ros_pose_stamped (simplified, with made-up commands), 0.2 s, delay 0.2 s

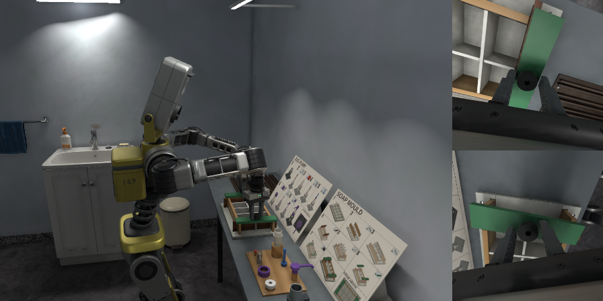R 463 -5 898, 1 0 -100, -97 -23 -1, 39. L 499 271 898, 0 0 -100, 6 100 0, 39. Base. Camera -83 -1272 1620, 29 91 -29, 95 -30 0
right_pose: {position: {x: 0.4632, y: -0.0050, z: 0.8980}, orientation: {x: -0.786, y: 0.619, z: -0.003, w: 0.001}}
right_gripper: {position: 0.0393}
left_pose: {position: {x: 0.4993, y: 0.2714, z: 0.8979}, orientation: {x: 0.029, y: 1.000, z: -0.001, w: 0.000}}
left_gripper: {position: 0.0391}
base: {forward: 0.0000, left: 0.0000, turn_left: 0.000}

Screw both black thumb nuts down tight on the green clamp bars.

right_pose: {position: {x: 0.4622, y: -0.0053, z: 0.8987}, orientation: {x: -0.975, y: 0.223, z: -0.001, w: 0.002}}
left_pose: {position: {x: 0.4994, y: 0.2715, z: 0.8985}, orientation: {x: -0.387, y: 0.922, z: -0.001, w: 0.001}}
